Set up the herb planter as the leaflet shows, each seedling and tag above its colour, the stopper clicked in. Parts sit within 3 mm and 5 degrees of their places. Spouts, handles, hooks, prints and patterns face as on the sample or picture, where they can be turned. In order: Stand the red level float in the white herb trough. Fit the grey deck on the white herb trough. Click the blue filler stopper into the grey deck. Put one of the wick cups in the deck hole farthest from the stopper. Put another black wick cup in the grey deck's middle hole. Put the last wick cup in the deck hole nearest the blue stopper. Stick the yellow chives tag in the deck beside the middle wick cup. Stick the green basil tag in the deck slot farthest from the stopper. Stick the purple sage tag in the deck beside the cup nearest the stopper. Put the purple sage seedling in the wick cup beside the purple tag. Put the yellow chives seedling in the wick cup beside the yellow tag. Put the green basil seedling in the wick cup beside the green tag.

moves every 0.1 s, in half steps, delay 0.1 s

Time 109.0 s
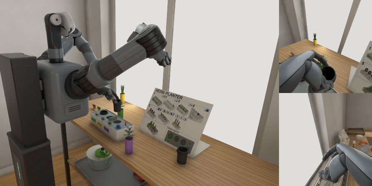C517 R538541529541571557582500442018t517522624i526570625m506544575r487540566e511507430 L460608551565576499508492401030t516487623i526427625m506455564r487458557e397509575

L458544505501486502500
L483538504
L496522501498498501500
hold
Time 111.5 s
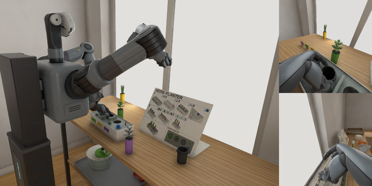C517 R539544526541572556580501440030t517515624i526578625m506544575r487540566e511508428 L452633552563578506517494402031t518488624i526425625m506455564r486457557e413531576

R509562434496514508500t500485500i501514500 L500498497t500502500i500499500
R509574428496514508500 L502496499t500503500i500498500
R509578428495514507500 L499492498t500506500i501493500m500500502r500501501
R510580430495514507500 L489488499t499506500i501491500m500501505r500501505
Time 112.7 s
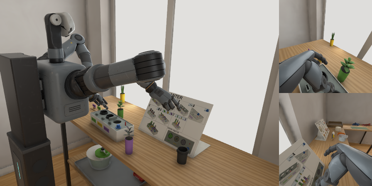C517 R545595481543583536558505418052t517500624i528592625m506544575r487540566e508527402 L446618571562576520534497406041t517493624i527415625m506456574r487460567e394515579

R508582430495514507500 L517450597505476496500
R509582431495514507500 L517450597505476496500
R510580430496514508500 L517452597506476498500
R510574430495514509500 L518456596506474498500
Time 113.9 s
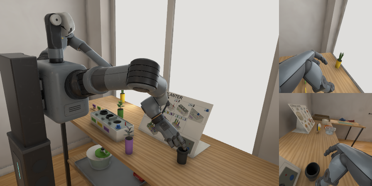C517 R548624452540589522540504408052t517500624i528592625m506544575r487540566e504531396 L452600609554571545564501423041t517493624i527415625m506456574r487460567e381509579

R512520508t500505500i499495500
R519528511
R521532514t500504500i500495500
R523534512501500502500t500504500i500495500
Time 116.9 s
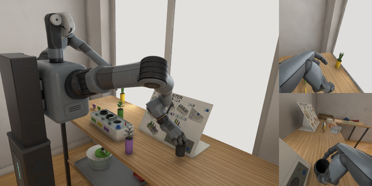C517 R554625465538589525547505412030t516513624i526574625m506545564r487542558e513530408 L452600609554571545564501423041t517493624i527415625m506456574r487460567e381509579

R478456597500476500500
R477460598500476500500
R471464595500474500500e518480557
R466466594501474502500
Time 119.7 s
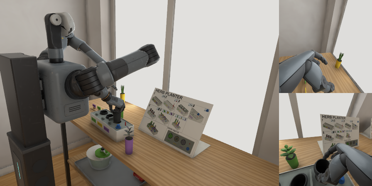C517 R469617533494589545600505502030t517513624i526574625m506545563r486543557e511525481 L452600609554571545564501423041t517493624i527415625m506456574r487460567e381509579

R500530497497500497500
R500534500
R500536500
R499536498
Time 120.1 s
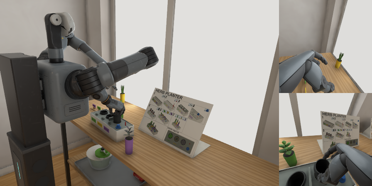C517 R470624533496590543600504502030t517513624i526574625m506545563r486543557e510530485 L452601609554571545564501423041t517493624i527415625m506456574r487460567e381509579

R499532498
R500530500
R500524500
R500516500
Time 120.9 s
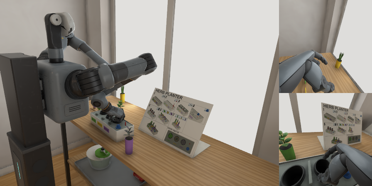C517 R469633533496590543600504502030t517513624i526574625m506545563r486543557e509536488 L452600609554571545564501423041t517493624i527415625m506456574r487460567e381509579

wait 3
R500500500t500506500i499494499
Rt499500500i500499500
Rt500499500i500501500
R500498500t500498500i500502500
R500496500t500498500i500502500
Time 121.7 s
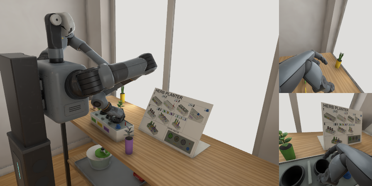C517 R469633533496590543600504502033t517511624i526576625m506545563r486543557e509536488 L452601609554571545564501423041t517493624i527415625m506456574r487460567e381509579

R499492498t500497500i500502500
R501486492t500494500i501509500m500499504r500498504
R502478483t500496500m500500506r500497506
R502468470t500499500m500500506r500498507
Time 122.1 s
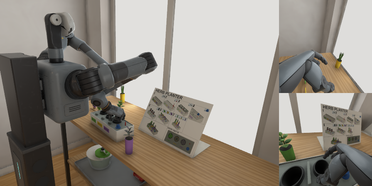C517 R469630531496590543600504502041t517506624i527584625m506544567r487541560e510534487 L452601609554571545564501423041t517493624i527415625m506456574r487460567e381509579

R503460462m500500506r500499505
R503460462m500499505r500500504
R503468469m500499504
R502482483m500500502
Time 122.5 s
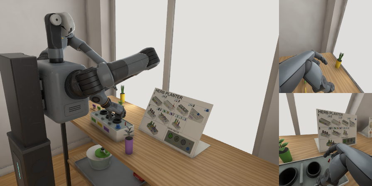C517 R470622524496590544600504502041t517507624i527585625m506544574r487541566e512528481 L452600609554571545564501423041t517493624i527415625m506456574r487460567e381509579

hold
hold
hold
hold
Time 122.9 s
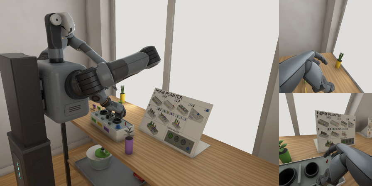C517 R470622523496590543600504502041t517507624i527585625m506544575r487541566e512527480 L452601609554571545564501423041t517493624i527415625m506456574r487460567e381509579

Rt500498500i500503500m500500504
Rt500492501i501510501m500504522
Rt500485500i501513500m500525542
Rt500484498i502516498m500549542
Rt500489497m500557525
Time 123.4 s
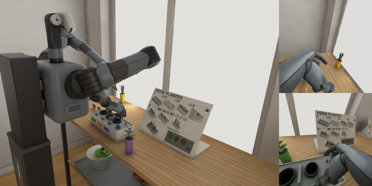C517 R470622523496590543600504502065t517496624i528597626m506556609r487541566e512527480 L452601609554571545564501423041t517493624i527415625m506456574r487460567e381509579

Rt500494498m500536507
Rm500519500
Rm500507500
hold
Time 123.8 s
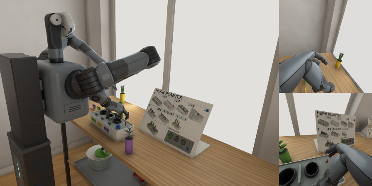C517 R470622523496590543600504502096t517487622i529605624m506605624r487541566e512527480 L452601609554571545564501423041t517493624i527415625m506456574r487460567e381509579

hold
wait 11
R500496500t500502501i500499500m500499500 L500496500
R499480498t500513502i499494501m500494500 L493484501e477502503
R499460498t500518502i499489501m500488500 L486464501e453502505
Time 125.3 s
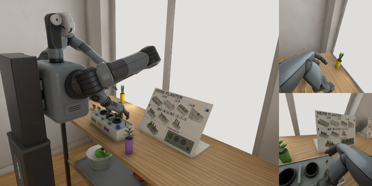C517 R470620523496590543600504502096t517491623i528601625m506605625r487541566e512526479 L452599609554571545564501423041t517493624i527415625m506456574r487460567e379509579

R499434498i499490500m500488500 L474442506e431492497
R497412500t500510500m500488500 L467424506e415486487
R499404498t500511500i499494499m500488500 L459412507e398500485
R499408498t500514500i499491499m500488500 L458408508e394510483
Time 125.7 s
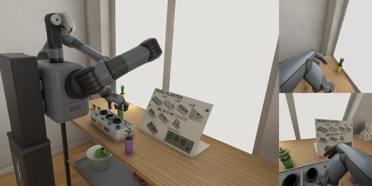C517 R470603523496590543600504502064t517509624i527589625m506589625r487541566e513515468 L445584610554571545564501423041t517493624i527415625m506456574r487460567e361508577

R500428500t500512500i499491500m500488500 L458408511
R500452500t500503500i499489500m500488500 L455410511
R501476502t500501500i499490500m500495500 L453412512
Rt500502500i500495500m500495500 L453414512
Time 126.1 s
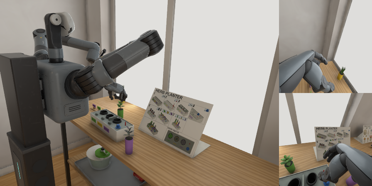C517 R470591523495590543600504502041t517518624i526576625m506575625r487541566e512509460 L435565612554571545563500423041t517493624i527415625m506456574r487460567e340513572

Rt500502499 L450420512
Rt501514497i500494499m500492498r500500498 L450432512
Rt500502499i500497499m500499499r500499500 L456460510
R500500500t500498501i500499500m500501501r500500501 L466488509
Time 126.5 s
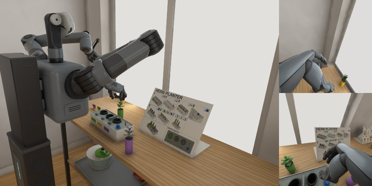C517 R470591523496590543600504502027t518526622i526571624m506570623r487540565e512509460 L425551615554571544563500423041t517493624i527415625m506456574r487460567e328522567

Rm500503501 L484500505
L496500501
Ri500501500
hold
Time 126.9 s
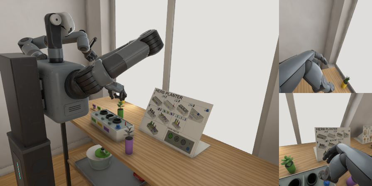C517 R470591523496590543600504502036t517521624i526573625m506573624r487541567e512509460 L423551615554571545563500423041t517493624i527415625m506456574r487460567e325524566

L500500500
R496500508500498500500
R491502533500492500500
R483506565501482502500
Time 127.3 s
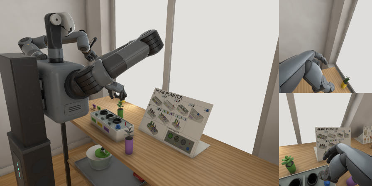C517 R469592526495590543600504504036t517520624i526573625m506573624r487541567e512510462 L423551615554571545563500423041t517493624i527415625m506456574r487460567e325524566

R474510595503474503500
R463514620504468502500e492534566
R454516637506462501500e489546576
R446520646507458499500e484554579
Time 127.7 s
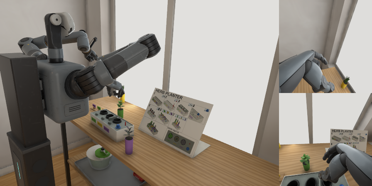C517 R461594550484589543596505527036t517520624i526573625m506573624r487541567e510516476 L423551615554571545563500423041t517493624i527415625m506456574r487460567e325524566

R444522648510456497500e478556577
R444524640512458496500e474562573
R444524625511462494500e472566567
R450522604511468494500e471556554
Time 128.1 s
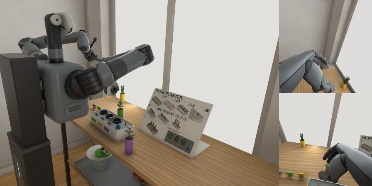C517 R449600579474587541584499554036t517520624i526573625m506573624r487541567e504529492 L423551615554571545564500423041t517493624i527415625m506456574r487460567e325524566

R461520583511474494500e474548541
R471514559508480494500e480538529
R481508533506488495500e487526518
R493504513e495510507
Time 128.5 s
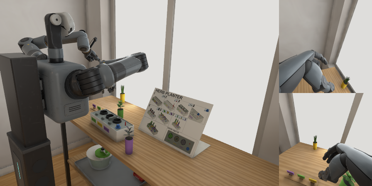C517 R443603593472587541575493566036t517520624i526573625m506573624r487541567e499537499 L423551615554571545563500423041t517493624i527415625m506456574r487460567e325524566

hold
hold
hold
R498516501497500497500
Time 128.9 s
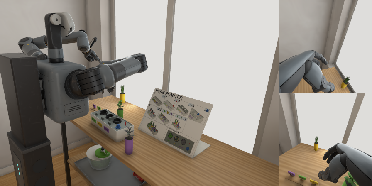C517 R443603593472586542575492566036t517520624i526573625m506573624r487541567e499537499 L423551615554571545563500423041t517493624i527415625m506456574r487460567e325524566

R497538503493500495500
R494562505492500493500
R494580505491500492500
R494590505490500490500
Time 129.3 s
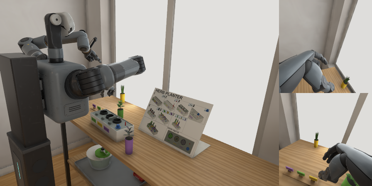C517 R442616594476590537574492566036t517520624i526573625m506573624r487541567e495542503 L423551615554571545563500423041t517493624i527415625m506456574r487460567e325524566

R494586505490500490500
R494566505491500492500
R497544503495500494500
R498522501497500497500
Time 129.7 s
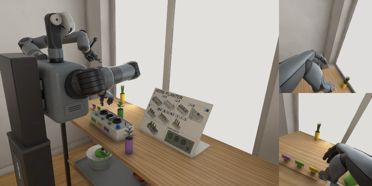C517 R441630595482593531574492567036t517520624i526573625m506573624r487541567e489549507 L423551615554571545563500423041t517493624i527415625m506456574r487460567e325524566

hold
hold
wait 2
R498510504t500504500i500497500m500497500
R496522511500500497500t500506500i500495500m500495500
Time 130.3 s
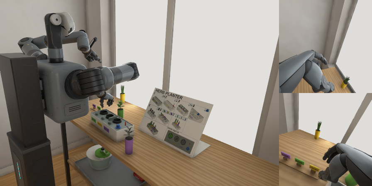C517 R441631595482593531574492567036t517521624i526573625m506573624r487541567e488550508 L423551615554571545563500423041t517493624i527415625m506456574r487460567e325524566

R493530516t500506500
R489534519t500506500i500495500m500495500
R487536518502500499500t500505500i500495500m500495500
R488534517t500505500i500495500m500495500
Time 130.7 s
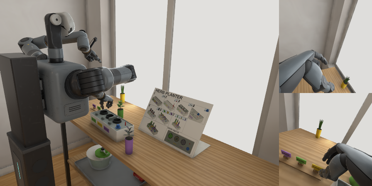C517 R439638598483594531574491567022t517528624i525567625m506567624r487541567e483556510 L423551615554571545563500423041t517493624i527415625m506456574r487460567e325524566

R490528516t500505500i500495500m500495500
R492522512t500505500i500495500m500495500
R495512507t499505500i499495500m500495500
Rt499506500i499494500m500495500
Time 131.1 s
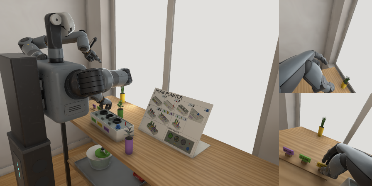C517 R437644601484594531574491567010t517534624i525561625m506560625r487541567e478560511 L423551615554571545563500423041t517493624i527415625m506456574r487460567e325524566

Rt500506500i499494500m500495500
Rt500506500i499494500m500495500
Rt500501500i500497500m500497500
Rt501506498i500497499m500499499r500500499
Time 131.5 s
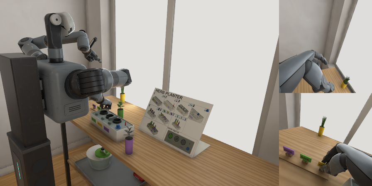C517 R437644602484594531574491567001t516538625i524556626m506555625r487541567e479559511 L423551615554571545563500423041t517493624i527415625m506456574r487460567e325524566

Rt501507497r500500497
hold
Rt501505498m500498499r500500497
Rr500500497
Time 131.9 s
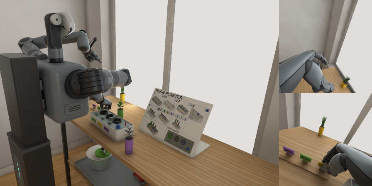C517 R437644602484594531574491567001t517539624i524556625m506556625r487541564e479560511 L423551615554571545563500423041t517493624i527415625m506456574r487460567e325524566

hold
R500496500
R500492500
R500488500
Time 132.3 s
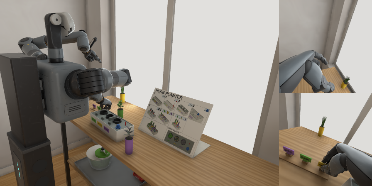C517 R437644602484594531574491567001t517538624i524555625m506556625r487541562e479559511 L423551615554571545563500423041t517493624i527415625m506456574r487460567e325524566

R500486500
R500482500
R500482500
R502484499
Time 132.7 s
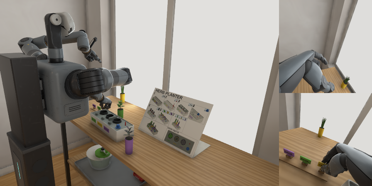C517 R437640602484594531574491567001t517538624i524555625m506556625r487541562e480557511 L423551615554571545563500423041t517493624i527415625m506456574r487460567e325524566

R502486499
R500490500
hold
hold
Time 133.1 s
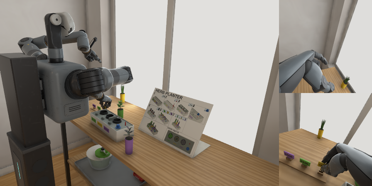C517 R437638602484594531574491567001t517538624i524555625m506556625r487541562e480556511 L423551615554571545563500423041t517493624i527415625m506456574r487460567e325524566

hold
R501484492
R502466483
R503446469
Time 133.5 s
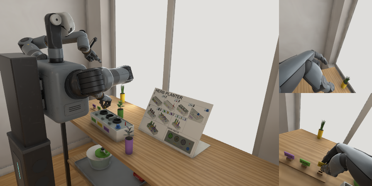C517 R437635600484594531574491567001t517538624i524555625m506556625r487541562e482553510 L423551615554571545563500423041t517493624i527415625m506456574r487460567e325524566

R508432452500502500500
R510432433
R512442413502504499500
R515458401503504500500e551458461
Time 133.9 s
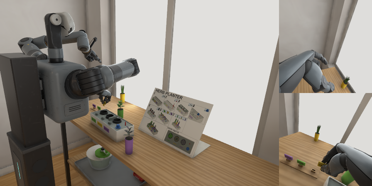C517 R439621587484593533575490566001t517538624i524555625m506556625r487541562e492542505 L423551615554571545563500423041t517493624i527415625m506456574r487460567e325524566

R514472393501504502500e550470460
R515484391500506500500e544478462
R515492391500506500500e536480465
R516504389500504500500
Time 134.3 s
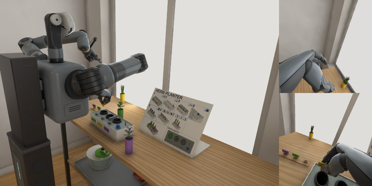C517 R442617564485593535577489563001t517538624i524555625m506556625r487541561e501536497 L423551615554571545563500423041t517493624i527415625m506456574r487460567e325524566

R516508392500504500500
R512516403500504500500
R510524423500504500500
R506532454
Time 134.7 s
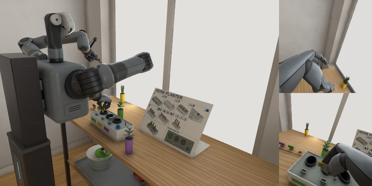C517 R445619544486592536579489561001t517538624i524555625m506556625r487541561e506536492 L423551615554571545563500423041t517493624i527415625m506456574r487460567e325524566

R502534483
R499522498
hold
hold
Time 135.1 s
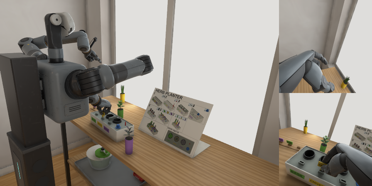C517 R445624542486592536579489560001t517538624i524555625m506556625r487541561e506539493 L423551615554571545563500423041t517493624i527415625m506456574r487460567e325524566

R502500499
hold
R500502500502500499500
R498504501503500497500
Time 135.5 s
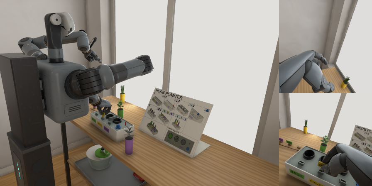C517 R445624542486592536579488560001t517538624i524555625m506556625r487541561e506539493 L423551615554571545563500423041t517493624i527415625m506456574r487460567e325524566

R497504500
R499504498
R500504500
R500506500
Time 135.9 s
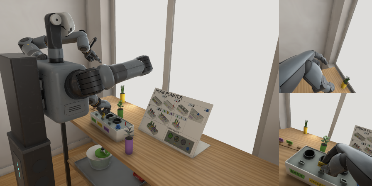C517 R445625542487592537579487560001t517538624i524555625m506556625r487541561e505540494 L423551615554571545563500423041t517493624i527415625m506456574r487460567e325524566

R500508500
R500508500
R500508500
R500510500
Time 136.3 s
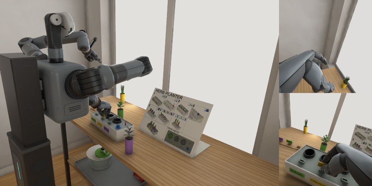C517 R445627542487592537579487560001t517538624i524555625m506556625r487541561e505541494 L423551615554571545563500423041t517493624i527415625m506456574r487460567e325524566

R500510500
R499508498
hold
hold
